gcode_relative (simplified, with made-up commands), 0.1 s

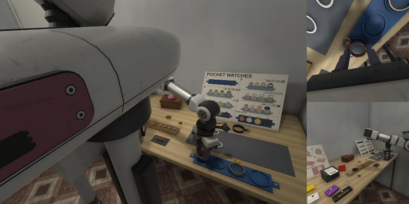R 479 -187 41, 1 5 -100, -66 -75 -5, 44. Base. Camera 6 -291 548, 73 51 -45, 52 -84 -11

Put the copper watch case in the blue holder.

G91 G1 X0.1 Y0.0 Z-3.7 A0.0 B0.0 C0.0 S40.0
